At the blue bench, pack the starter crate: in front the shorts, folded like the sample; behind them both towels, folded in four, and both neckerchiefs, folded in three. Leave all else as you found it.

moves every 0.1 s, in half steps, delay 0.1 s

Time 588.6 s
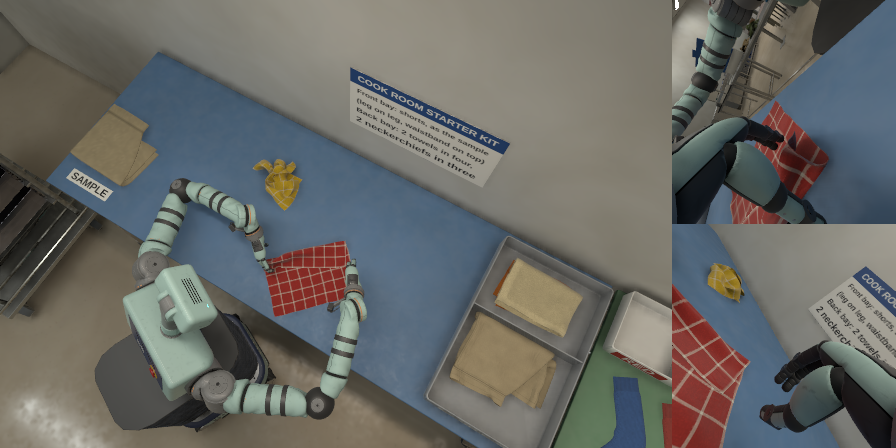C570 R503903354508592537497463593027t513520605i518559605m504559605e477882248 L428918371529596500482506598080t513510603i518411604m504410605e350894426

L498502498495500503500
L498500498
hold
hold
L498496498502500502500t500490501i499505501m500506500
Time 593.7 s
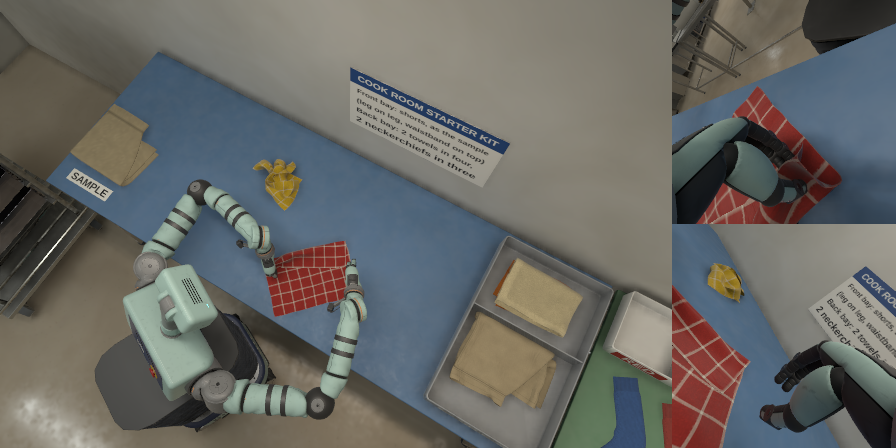C570 R503903354508592537497463593027t513520605i518559605m504559605e477882248 L431922363502596527475474593020t512478605i517446605m504445605e370883419

Lt500495500i500506500m500505500
Lt500495500i500506500m500505500
Lt500495500i500506500m500505500
Lt500495500i500506500m500505500
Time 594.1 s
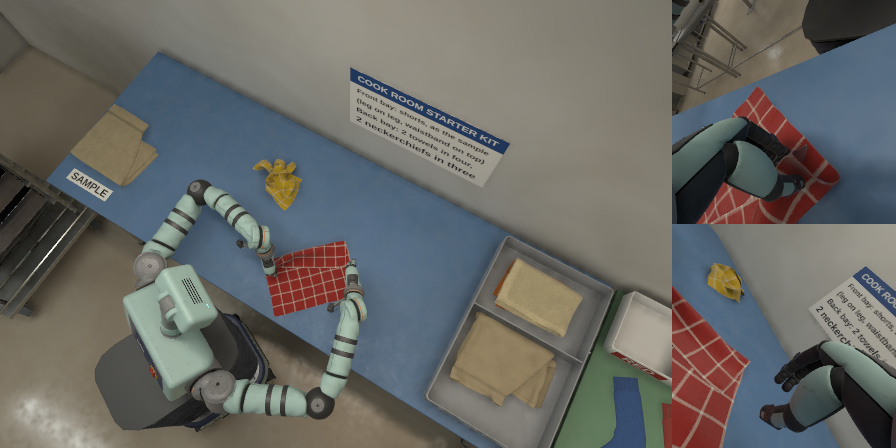C570 R503903354508592537497463593027t513520605i518559605m504559605e477882248 L431922363502596527475474593008t513473605i518452606m504451605e370883419

Lt500495500i500506499m500505500
Lt500495500i500507499m500505500
Lt500494500i500506498m500505500
Lt500493499m500506499
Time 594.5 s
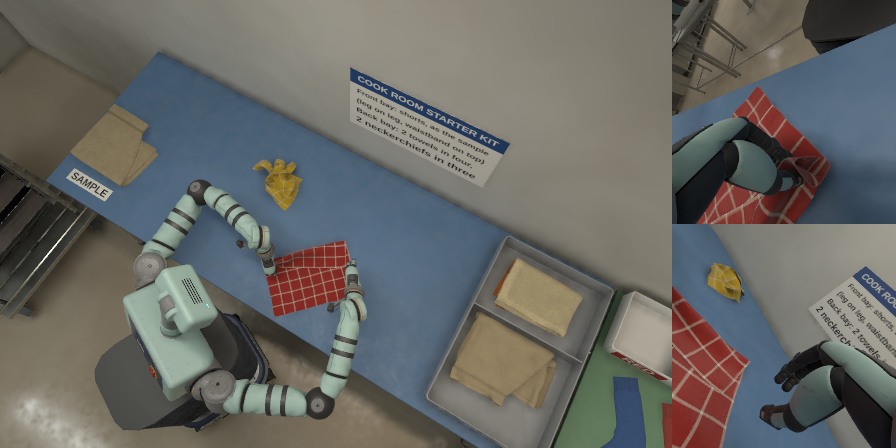C570 R503903354508592537497463593027t513520605i518559605m504559605e477882248 L431922363502596527475474593000t513470605i518457606m504456606e370883419

Lt501489497i499506498m500504498
Lt503474489i498515493m500509495
Lt505462480i497523487m501513492
Lt506460477i496525485m501515491
L498498502
hold
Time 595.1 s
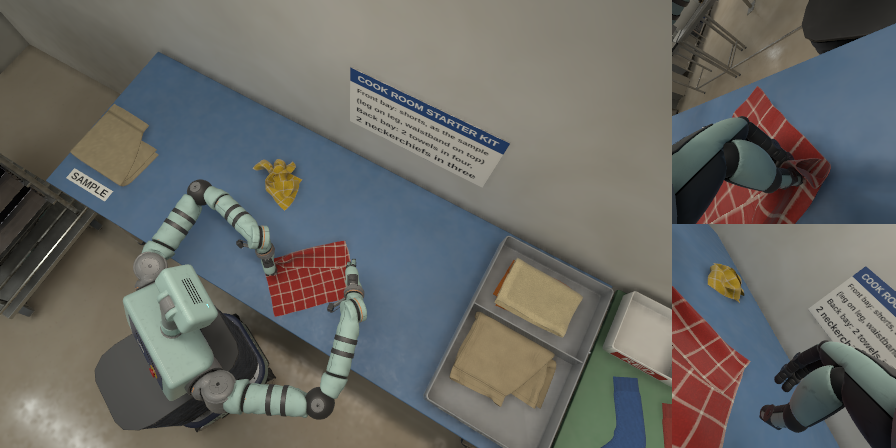C570 R503903353508592537497463593027t513520605i518559605m504559605e477882248 L431922363502596527475474593000t512469606i518459605m503457606e370883419

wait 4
L498496502
hold
hold
hold
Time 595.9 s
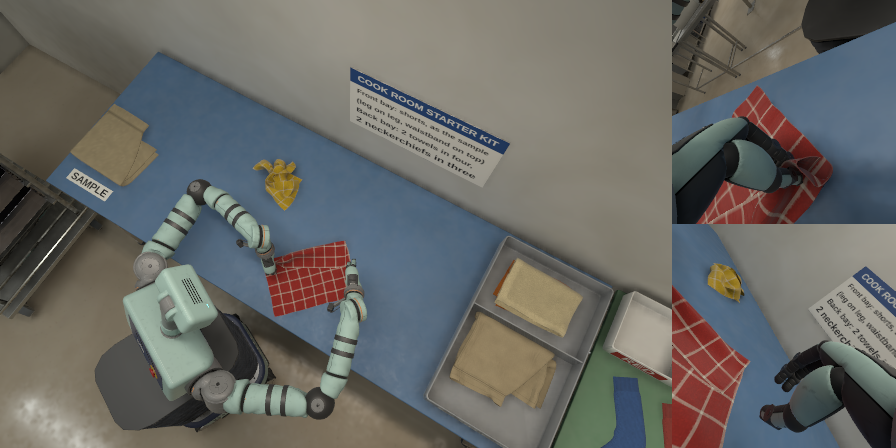C570 R503903354508592537497463593027t513520605i518559605m504559605e477882248 L431921364502596527475474593000t513469606i518459605m504457607e370883419

hold
L498498502
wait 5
L498494498502500500500
L499492492504500501500
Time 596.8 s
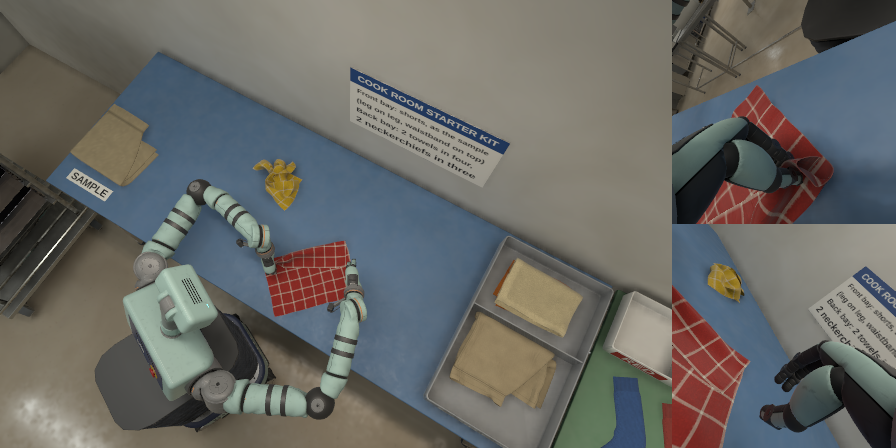C570 R503903354508592537497463593027t513520605i518559605m504559605e477882248 L431922364502596527475474593000t513469606i518459605m504457607e370883419

L502492488506500501500
L502492486506500501500
L502492484506498501500
L503492482508498501500
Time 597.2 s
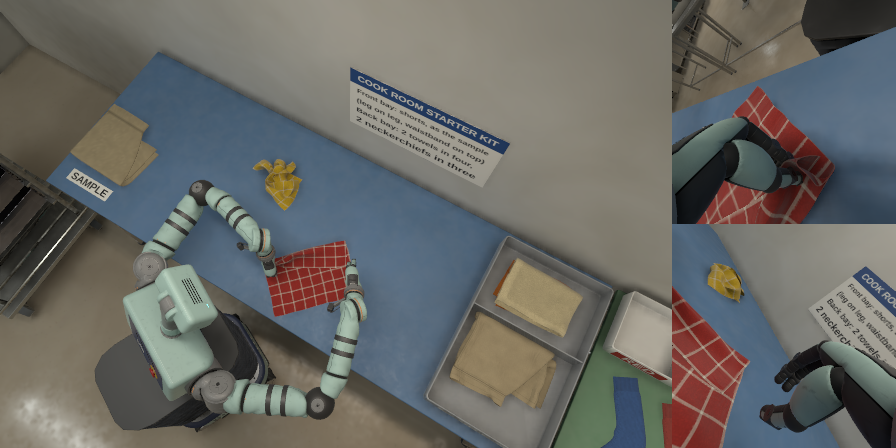C570 R503903353508592537497463593027t513520605i518559605m504559605e477882248 L431920362501595531475470592000t513468606i518459605m504457607e373881418

L503494482508500501500
L502498484508500503500
L502500484508498503500
L502500484506498501500
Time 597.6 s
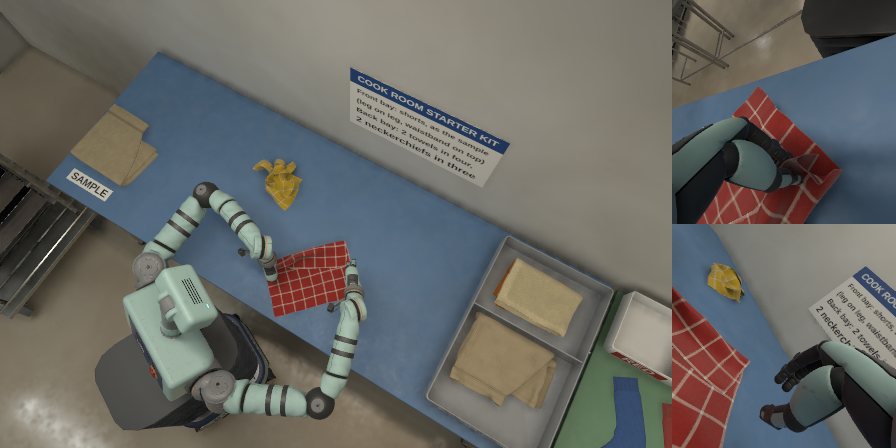C570 R503903353508592537497463593027t513520605i518559605m504559605e477882248 L432920358499593537475464590000t513468605i518459605m504457607e377878415

L502502484506498501500
L502504484508498501500
L502502488506498501500
L500502490504498501500
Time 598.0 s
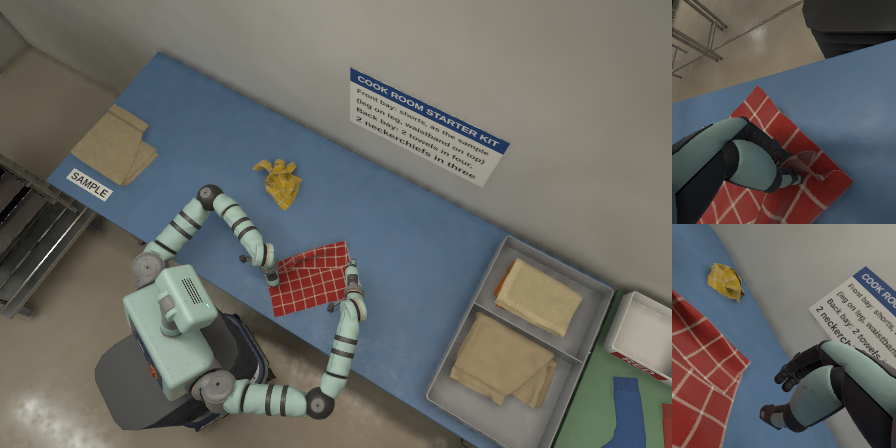C570 R503903353508592537497463593027t513520605i518559605m504559605e477882248 L434921355497591542474459587000t513468605i518459605m504457607e382876411

hold
hold
hold
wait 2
L498496502496500497500
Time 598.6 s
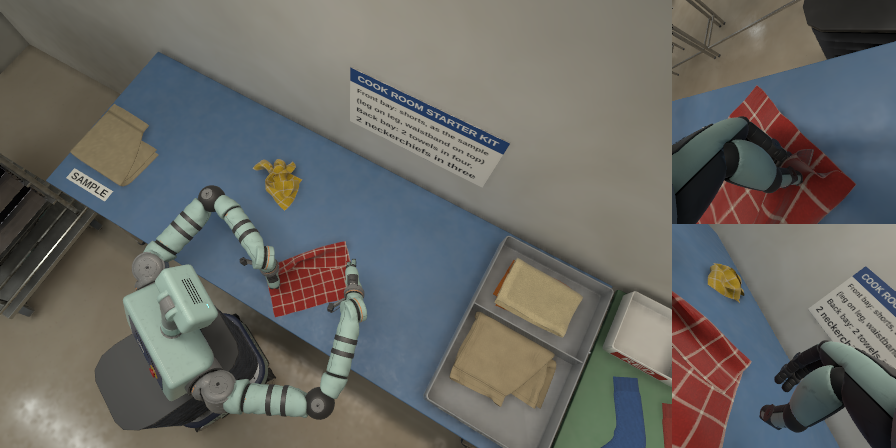C570 R503903353508592537497463593027t513520605i518559605m504559605e477882248 L434922354497590543473458587000t513468605i518459605m504457607e383876410

L497496506492500497500
R496496499 L495494509490502498500
L495494509486502496500
L495494509486502496500
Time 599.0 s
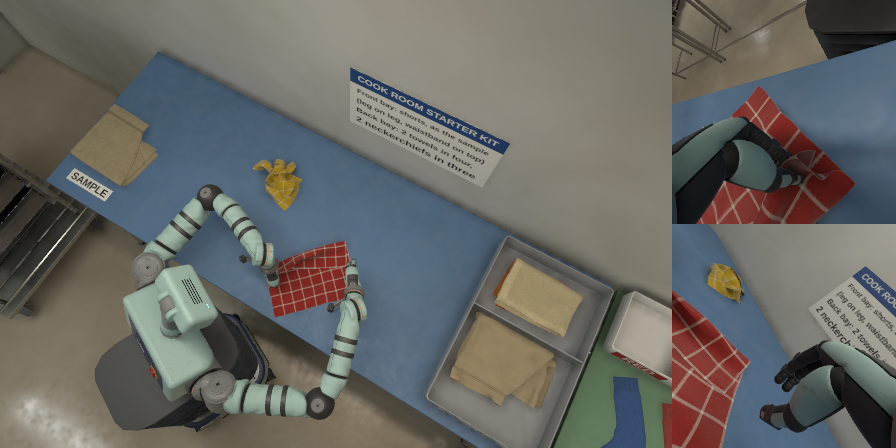C570 R503903353508592537497463593027t513520605i518559605m504559605e477882248 L433921355498592538473462589000t513468605i518459605m504457607e381878412

L494494511486502496500
L494494511485500496500
L494496511485500496500
L495496509485502496500
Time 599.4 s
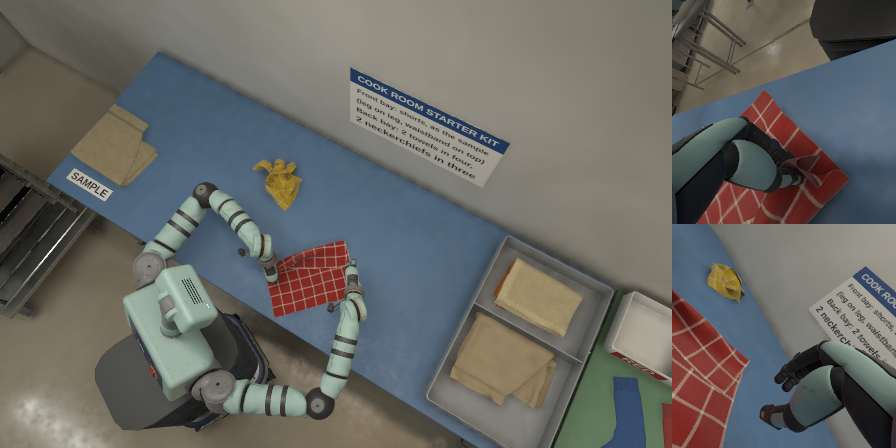C570 R503903353508592537497463593027t513520605i518559605m504559605e477882248 L433921357502596528473474593000t513468605i518459605m504457607e376882416

L495494509486502498500
L497494508488500498500
L497496506492500497500
hold
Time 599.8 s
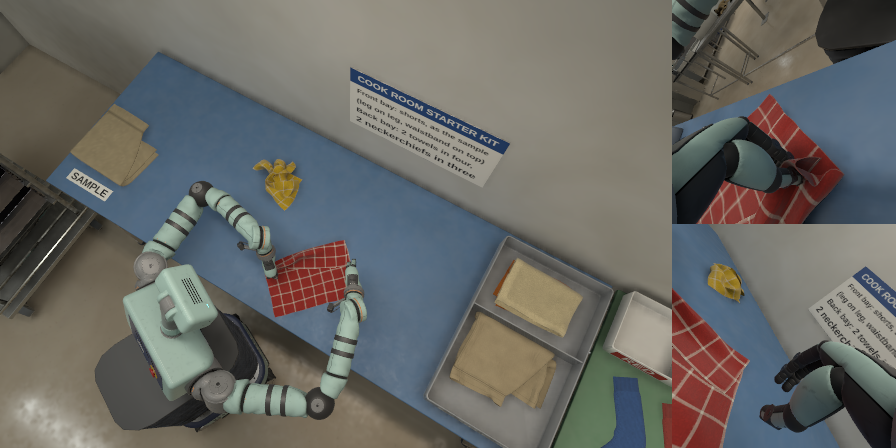C570 R503903353508592537497463593027t513520605i518559605m504559605e477882248 L432920359505599517473485595000t513469606i518459605m504457607e370886419

hold
hold
Lt504467483i497519490m500510494
Lt501493498i500494502m499489501
Lt500528501i500470503m500468501
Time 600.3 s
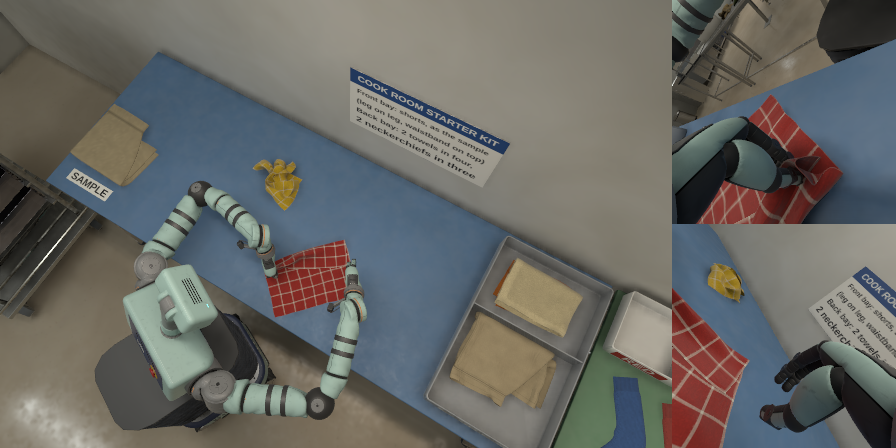C570 R503903353508592537497463593027t513520605i518559605m504559605e477881248 L432920359505599516473486595000t513469606i518459605m503457607e370886419

Lt500540498i501459500m500458499
Lt500542497i499463498m501467498
Lt500523496i499475496m501482497
Lt500508498
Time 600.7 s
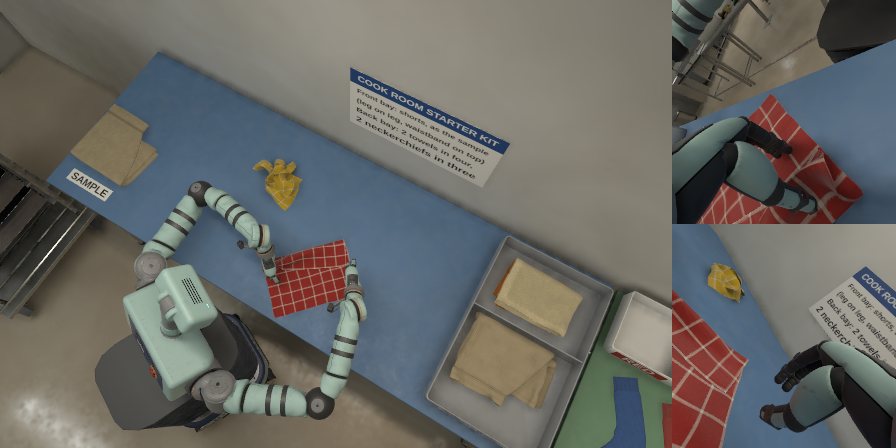C570 R503903353508592537497463593027t513520605i518559605m504559605e477881248 L432920359505599516473486595065t513500606i518426608m502419607e370886419

hold
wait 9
L498496500
hold
hold
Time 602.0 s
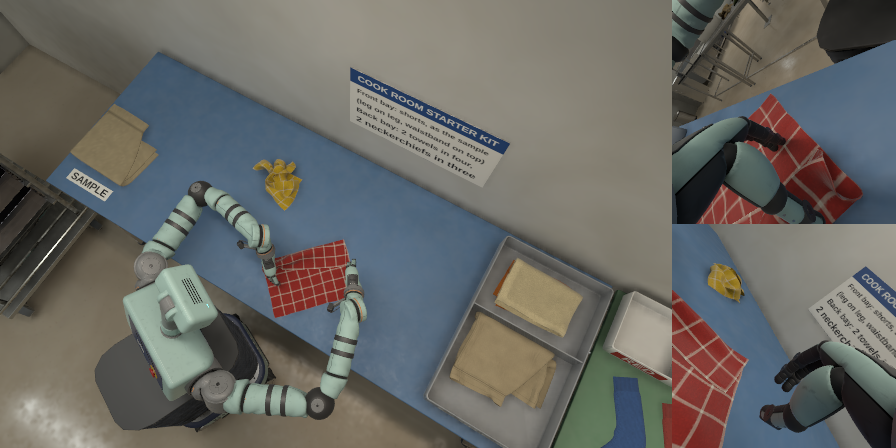C570 R503903353508592537497463593027t513520605i518559605m504559605e477881248 L432920359505599516473486595080t513508604i517415606m503413605e370886419

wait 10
L498496500
hold
hold
hold
hold
hold
R498494500t500494500i500506500m500506500 L496478497t500491501i500503500m500506500
R498490500t500491500i500509500m500509500 L496458497t500486501i500509500m500511500
R496486499t500492500 L498442500t500486500m500512500
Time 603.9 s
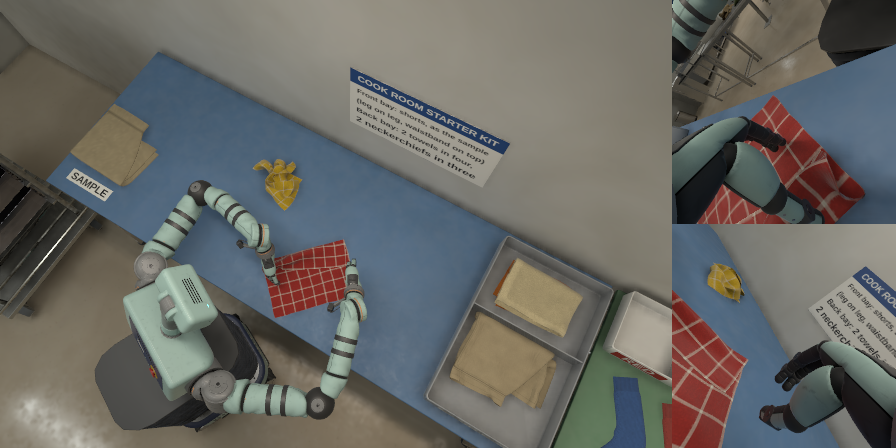C570 R503902353508592537497463593035t513516605i518564605m504563605e477881248 L432916359505599516473486595070t513501605i517419607m504418605e370883419

R496486499i500504500 L498432500498500500500t500489500i500505499m500512500
R498488500498502500500 L498442500498494500500t500495500i500506499m500510500
R498490500496504501500 L498460500498484500500t500495500i500508499m500505500
R496490501493506503500 L497472504496474499500i500498500m500499500
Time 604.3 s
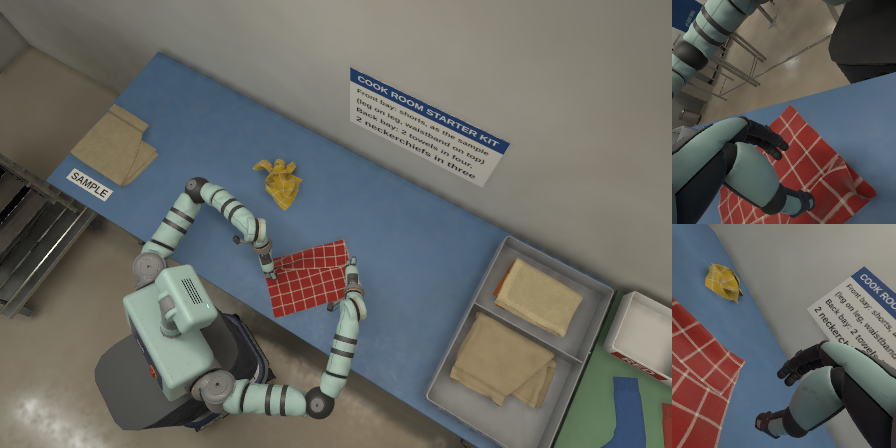C570 R503900353508593536498464593044t513511605i518567605m504568605e476880248 L432905359505599516470487594051t513492605i517427606m504430605e371877418

R492490501493506503500 L497478506494468499500t500487499i500502500m500502500
R490490502493506503500 L497480508494466499500t500499500i500503500
R490490502491506503500 L498480510494464499500t500493499i500508499m500504499
R487492504491506503500 L498482510496464497500t500505500i500503500m500501500
